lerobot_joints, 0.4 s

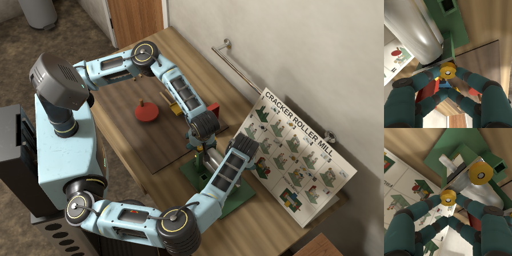R joints 114 38 -113 87 -63 65 68, 558 -121 1015, 14 31 -94, -90 43 0, 19, tips 19 -17 131, 19 18 131, -19 6 127, -19 -6 127. L joints 109 -2 -101 75 -76 103 -111, 449 -9 1013, 2 34 -94, -100 9 1, 19, tips 18 17 131, 19 -18 131, -19 -6 127, -19 6 127. Torso joints 675. Base. Camera 244 -688 2119, 15 55 -82, 96 -26 -1
{"right_j1.pos": 114.5, "right_j2.pos": 37.6, "right_j3.pos": -113.5, "right_j4.pos": 87.3, "right_j5.pos": -62.9, "right_j6.pos": 64.6, "right_j7.pos": 67.6, "right_grip.pos": 17, "right_thumb_x.pos": 18.7, "right_thumb_y.pos": -17.2, "right_thumb_z.pos": 130.5, "right_index_x.pos": 18.6, "right_index_y.pos": 18.1, "right_index_z.pos": 130.9, "right_middle_x.pos": -18.6, "right_middle_y.pos": 5.7, "right_middle_z.pos": 126.6, "right_ring_x.pos": -18.6, "right_ring_y.pos": -5.9, "right_ring_z.pos": 126.5, "left_j1.pos": 108.5, "left_j2.pos": -1.7, "left_j3.pos": -101.2, "left_j4.pos": 75.4, "left_j5.pos": -76.0, "left_j6.pos": 102.6, "left_j7.pos": -111.5, "left_grip.pos": 17, "left_thumb_x.pos": 18.2, "left_thumb_y.pos": 17.3, "left_thumb_z.pos": 130.5, "left_index_x.pos": 18.6, "left_index_y.pos": -18.0, "left_index_z.pos": 130.9, "left_middle_x.pos": -18.6, "left_middle_y.pos": -6.0, "left_middle_z.pos": 126.6, "left_ring_x.pos": -18.6, "left_ring_y.pos": 5.7, "left_ring_z.pos": 126.6, "t1.pos": 675.1, "forward.pos": 0.0, "left.pos": 0.0, "turn_left.pos": 0.0}

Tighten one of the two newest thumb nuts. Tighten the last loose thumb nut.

{"right_j1.pos": 118.3, "right_j2.pos": 37.7, "right_j3.pos": -117.4, "right_j4.pos": 91.8, "right_j5.pos": -67.8, "right_j6.pos": 60.7, "right_j7.pos": 89.0, "right_grip.pos": 2, "right_thumb_x.pos": 18.6, "right_thumb_y.pos": 13.5, "right_thumb_z.pos": 113.1, "right_index_x.pos": 19.6, "right_index_y.pos": -27.0, "right_index_z.pos": 98.9, "right_middle_x.pos": -18.6, "right_middle_y.pos": -24.3, "right_middle_z.pos": 103.6, "right_ring_x.pos": -18.6, "right_ring_y.pos": 24.1, "right_ring_z.pos": 103.5, "left_j1.pos": 109.3, "left_j2.pos": 0.1, "left_j3.pos": -100.6, "left_j4.pos": 81.2, "left_j5.pos": -80.7, "left_j6.pos": 99.6, "left_j7.pos": -124.5, "left_grip.pos": 3, "left_thumb_x.pos": 18.2, "left_thumb_y.pos": -13.2, "left_thumb_z.pos": 113.4, "left_index_x.pos": 18.6, "left_index_y.pos": 27.3, "left_index_z.pos": 97.9, "left_middle_x.pos": -18.6, "left_middle_y.pos": 23.8, "left_middle_z.pos": 103.3, "left_ring_x.pos": -18.6, "left_ring_y.pos": -24.9, "left_ring_z.pos": 103.4, "t1.pos": 675.2, "forward.pos": -0.1, "left.pos": 0.1, "turn_left.pos": 0.0}
